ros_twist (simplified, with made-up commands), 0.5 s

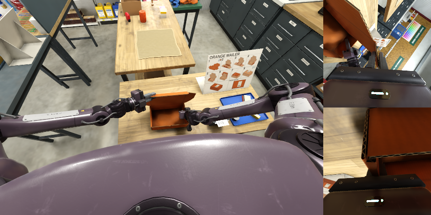R 426 -224 28, 57 -2 -82, 5 100 0, 9. L 454 -14 253, 45 -84 -31, 54 -2 84, 10. Base. Head -9 63. Camera 115 -9 764, 45 -7 -89, -15 -99 0

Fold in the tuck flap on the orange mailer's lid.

right_twist: {linear: {x: 0.000, y: -0.001, z: 0.000}, angular: {x: 0.00, y: 0.00, z: 0.00}}
right_gripper: {position: 0.000}
left_twist: {linear: {x: -0.006, y: 0.001, z: -0.051}, angular: {x: -0.05, y: -1.31, z: 0.01}}
left_gripper: {position: 0.008}
cmd_vel: {linear: {x: 0.000, y: 0.000}, angular: {z: 0.000}}
head: {pan: 0.00, tilt: 0.00}
